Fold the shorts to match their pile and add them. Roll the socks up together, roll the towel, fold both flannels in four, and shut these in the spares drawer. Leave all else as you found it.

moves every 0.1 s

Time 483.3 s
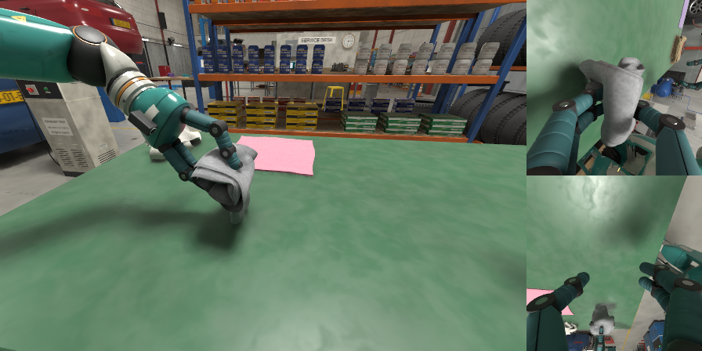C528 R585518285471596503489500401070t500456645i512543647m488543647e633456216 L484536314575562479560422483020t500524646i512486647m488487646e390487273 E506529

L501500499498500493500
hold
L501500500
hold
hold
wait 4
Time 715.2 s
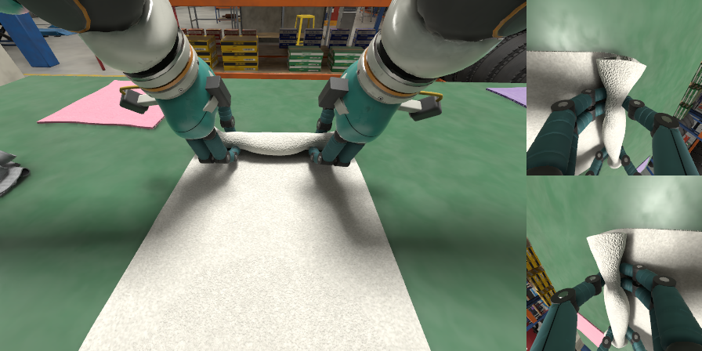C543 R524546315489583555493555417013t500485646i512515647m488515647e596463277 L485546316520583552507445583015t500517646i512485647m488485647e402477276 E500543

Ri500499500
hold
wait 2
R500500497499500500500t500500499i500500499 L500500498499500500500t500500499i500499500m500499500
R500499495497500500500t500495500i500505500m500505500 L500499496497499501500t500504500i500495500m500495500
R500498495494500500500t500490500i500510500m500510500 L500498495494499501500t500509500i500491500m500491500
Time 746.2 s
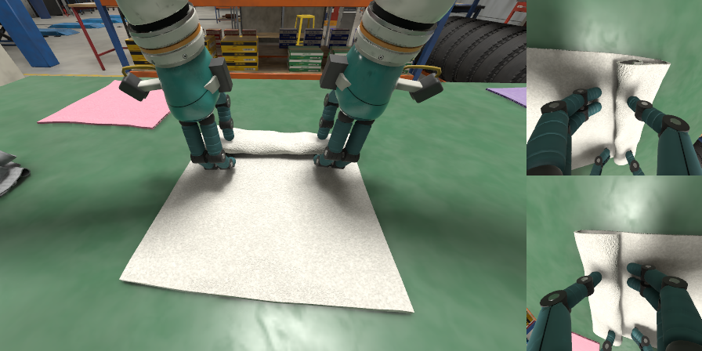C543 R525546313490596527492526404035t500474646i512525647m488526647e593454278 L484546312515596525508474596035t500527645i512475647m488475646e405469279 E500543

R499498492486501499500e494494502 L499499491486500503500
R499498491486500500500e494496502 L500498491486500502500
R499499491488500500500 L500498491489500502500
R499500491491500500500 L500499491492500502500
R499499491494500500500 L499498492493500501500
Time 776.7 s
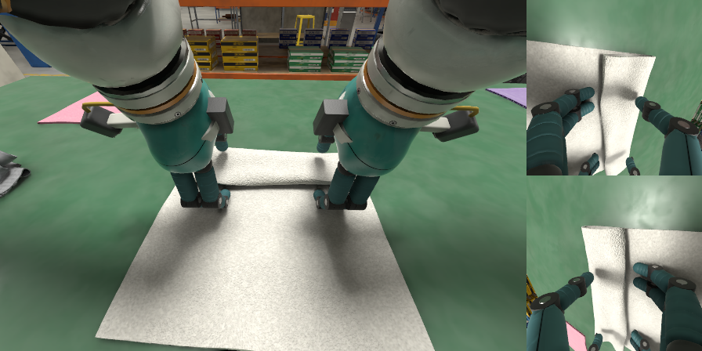C543 R522546299497588547497547412057t500462645i512535646m488536646e581450282 L483546299506589546504454589058t500539645i512464646m488463646e411467282 E500543

R501500510i500506500m500505500 L500499512i500493500
R501500512499500500500i500506500m500504500 L500500515499499500500
R501500514498500500500 L500500516i500496501
R501500515498501500500m500503501 L500500516499500500500m500499501
R500500514498501500500i500502501m500502501 L500500515498500500500i500498501m500500501
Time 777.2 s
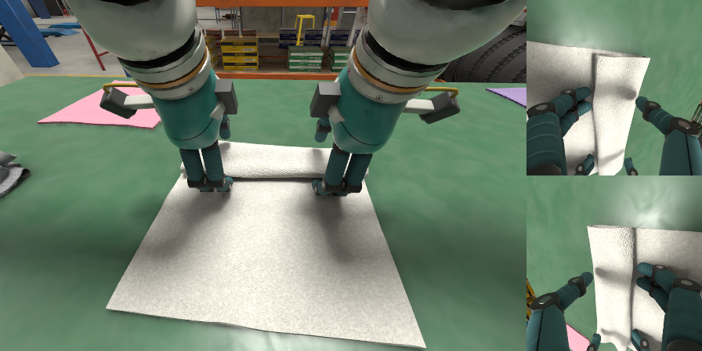C543 R522545305498590544496544410063t500461646i512540646m488540646e582448281 L484545307505590544503456590063t500539645i512459646m488459647e411466282 E500543

R500499514i500501501m500501501e498495500 L500499514i500499501m500501501
R500499513499500500500i500500501 L500499514499500500500i500500501m500502500
R501499512i500499501m500499500 L500500514499500500500i500502500e502495501
R501499512499500500500m500498500 L500500513499500500500i500502500m500502500
R500500511i500498500 L501499511499501500500i500503500m500502500
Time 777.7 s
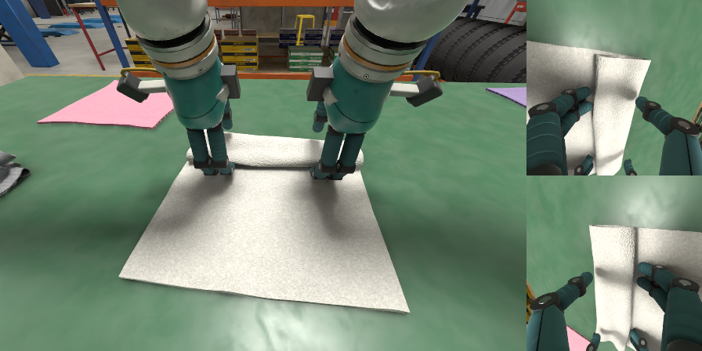C543 R522545311498591542496542409063t500461646i512541647m488540647e582446281 L484545314505591542503458591062t500539645i512460647m488461647e412464282 E500543

R500500509499500500500i500497500m500498500 L501499509499500500500
R500500507 L500499508499500500500i500502500
L500500504
hold
hold
hold
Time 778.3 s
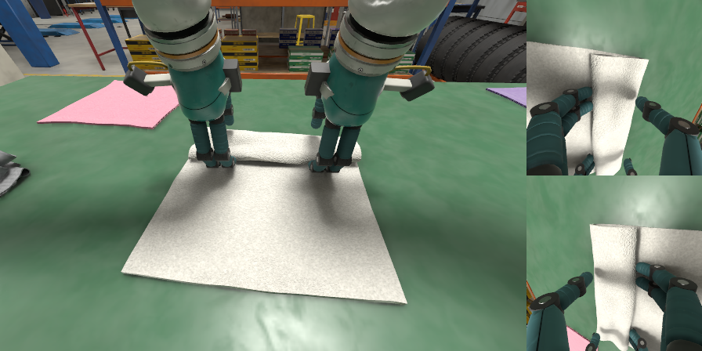C543 R522545314498591541496541409061t500461646i512538647m488539647e582446281 L484545316505591541504459591060t500539645i512461647m488462647e412464282 E500543

R502500501497499501500t500498500i500502500m500501500 L499500501497500499500t500502501i500499500m500498500
R504499502494499501500t500490500i500510500m500509500 L497500503494500499500t500510501i500490500m500490500
R504499503493499502500t500490500m500510500 L497499504492501499500t500513500i500488500m500487500
R503499503492499502500 L498499504492501498500
R503500504492500502500i500504499e501496499 L499500504491501498500
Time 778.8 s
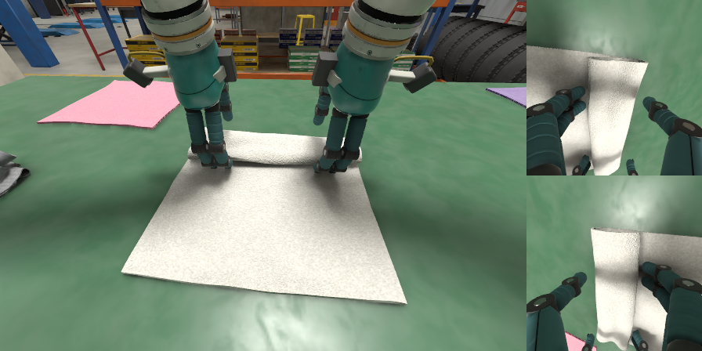C543 R524544315494595530497530405079t500451646i512547647m488548647e584445280 L483544318508595529504471596083t500551646i512451647m488450647e411463282 E500543

R501501505491500502500 L499501505490501498500
R500503506490500502500 L500502506490500499500
R500504506490500502500 L500504505490500499500
R501504505490499501500 L500505504491500499500
R500504503490500501500 L499505504491500500500
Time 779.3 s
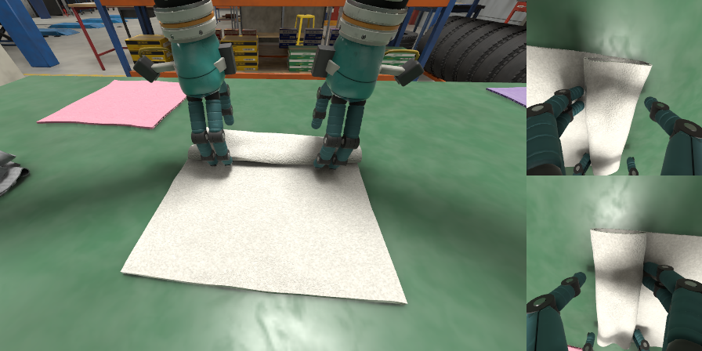C543 R524546317491599512497511401081t500451646i512549647m488548647e584447280 L483546320510599510503489599085t500552645i512450647m488449647e413465282 E500543

R500505502490500501500 L500505503491500500500
R500504502491500500500 L500504502492500500500
R500504502492500500500 L500504501492500500500
R500503501494500500500 L500503501493500500500
R500502500496500500500 L500502500
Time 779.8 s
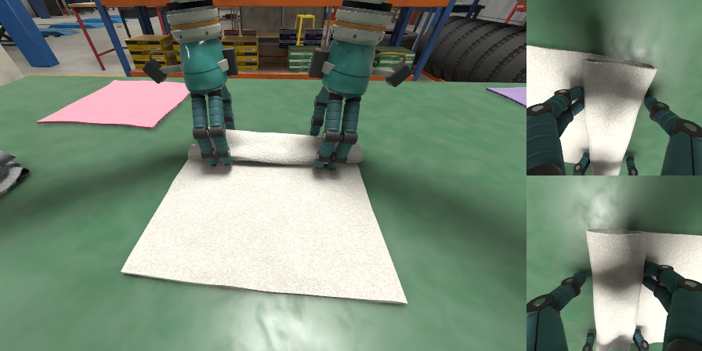C543 R524548317490599497496496400081t500451646i512549647m488548647e582453282 L483548320510599496504504600085t500552645i512450647m488449647e417468284 E500543

hold
hold
hold
R500501501t500505500i500496500m500497500 L500500502t500493500i500503500m500503500
R500501502t500513500i500488500m500489500 Lt500485500i500511500m500511500
R500500502i500488500 L500500502
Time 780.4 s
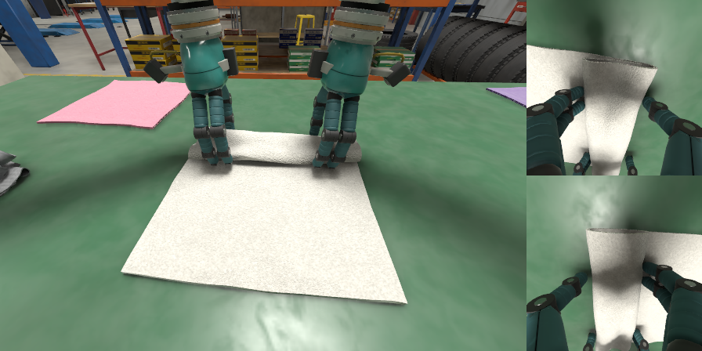C543 R524548318490599496496496400073t500455646i512545647m488546647e582454282 L483548321510599496504504600077t500546646i512453647m488452647e417468284 E500543

R500500502i500488500m500489500 L500500502t500492500i500511500m500511500
R500500502t500511500i500488500m500488500 L500500502499500500500i500512500m500511500
R500500502t500510500i500488500m500488500 L500500503t500491500i500512500m500512500
R501500502t500506499i500496499m500496499 Lt500489500i500512500m500512500
R501500502t500515496i500488498m500488497 L500500502t500495499i500504499m500504499
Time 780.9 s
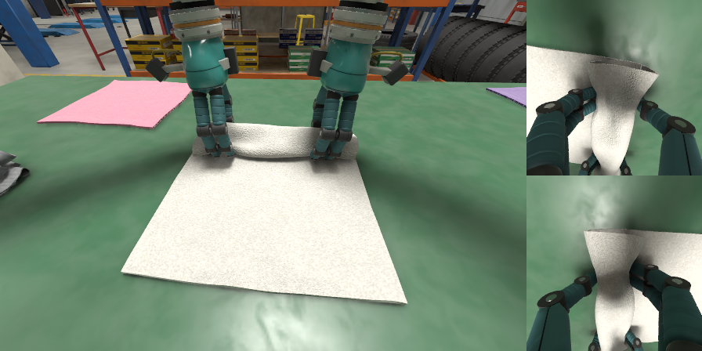C543 R524548319490599496496496400041t500471646i512529647m488530647e582454282 L483548322510599495504505600046t500533646i512470647m488469647e418469284 E500543

R500500502t500523492i500482495m500482495 L500500502t500486496i500512497m500512497
R500500502499500500500t500519494i500485496m500484496 L500500502t500478493i500518495m500518495
R500500502t500510497i500490498m500490498 L500500502
R500500502t500500502i500498501m500497501 L500500502t500488497m500511498
R500500502t500497503i500500502m500500502 L500501503t500497501i500505500m500504500
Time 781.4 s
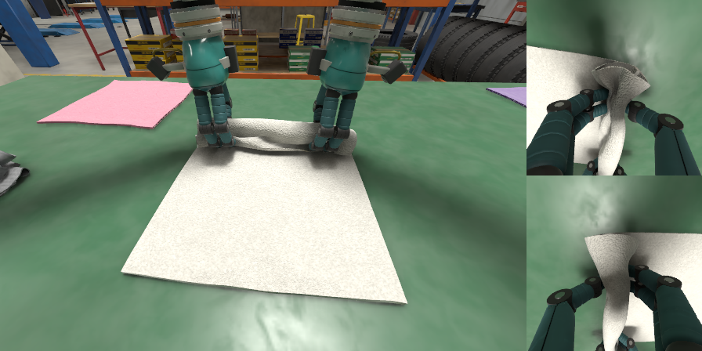C543 R524548320490599495496495400010t500488641i512515644m488515644e581455282 L483548323510599495503505600012t500514641i512485643m488485643e419469284 E500543

R500500503t500497503i500501502m500502502 L500501503499500500500t500501502i500502501m500501501
Rt500497502 L500501502t500502502i500500501m500500501
R500500502499500500500 L500501502t500502501i500500501m500500501
R500500502t500498501i500500501 L500501502t500502501m500499501
Ri500501501m500501501 L500501502t500503501i500499501m500499501
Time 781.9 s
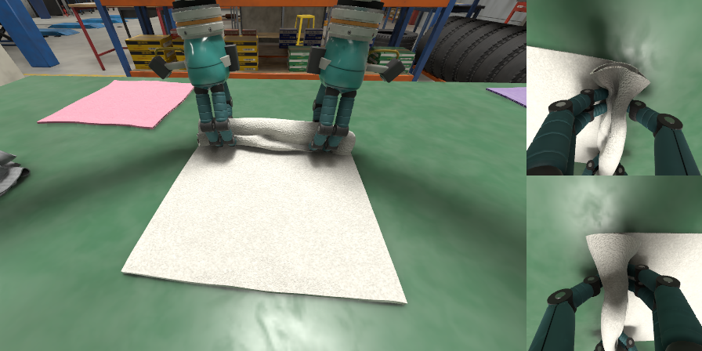C543 R524548321490599494496494400016t500484644i512517646m488517645e580455283 L483548324510599494503506600016t500517643i512484645m488483645e420469284 E500543

R500500501t500498501 L500501502i500499501
Lt500502501m500499501
L500500501499500501500t500502501
hold
L500500500500500500500
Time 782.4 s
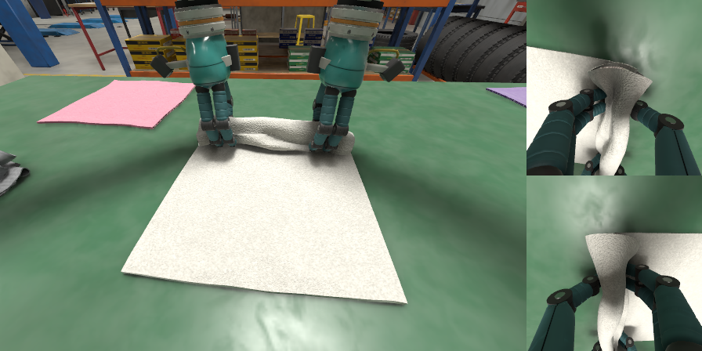C543 R524548321490599494496494400019t500482645i512517646m488518646e580455283 L483548325509599493503506600020t500520645i512483646m488482646e421469285 E500543

hold
Li500499500
hold
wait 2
R500499499502500500500t500501500i500499500m500499500 L500499500502500500500t500499500i500502500m500501500
R500499497505500500500t500508497i500494498m500494498 L500498499505500500500t500492497i500507498m500506498
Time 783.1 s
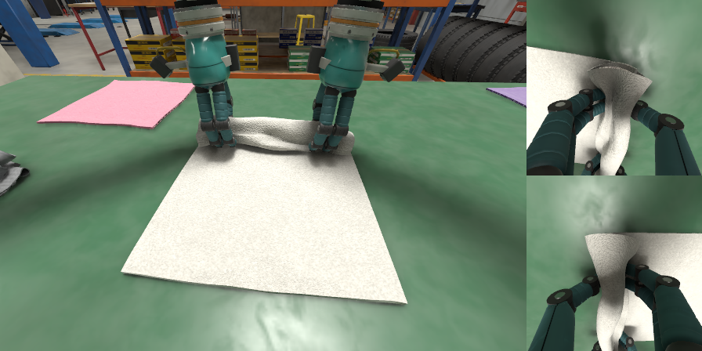C543 R524548321490599495496495400018t500482645i512517646m488518646e581455283 L483548325510599495503505600021t500520645i512482646m488482646e420469284 E500543

R501498496508500500500t500516493i500487495m500488495 L500498498508500499500t500484494i500513496m500512496
R501499496510500500500t500521490i500483493m500483493 L500499496510500499500t500478490i500517493m500517493
R501498496512500501500 L499498495512500498500t500482492i500515494e486489496
R501497496514500501500t500516493i500487495m500488496e505481495 L499497495514500498500m500513495
R501496495516499502500m500488496 L500496495516500498500i500514495
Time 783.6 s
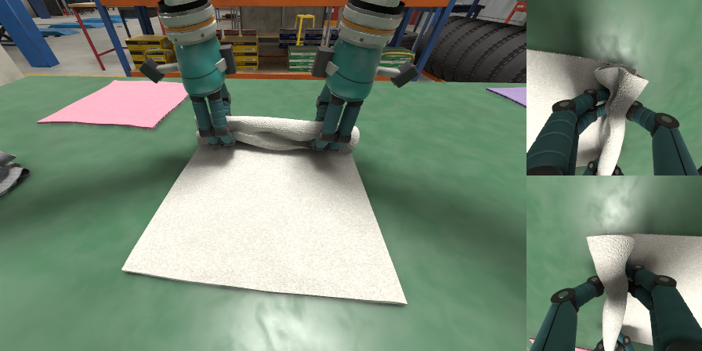C543 R525547320489598516496516401005t500490642i512511644m488511644e584447280 L483547323512598516503484599006t500512642i512489645m488489644e413464282 E500543

R501496493516499502500t500516492 L500496494517501497500t500484493
R501495492517500501500t500517492i500487495 L499495493517501497500
R500496491517500501500m500488495 L499495492516501498500t500483492i500514495m500512496
R500498490517499502500i500487495 L499497490516501498500t500482491i500514494
R500498490517499502500t500518491i500486495m500487495e511515498 L499498490517501498500m500512495
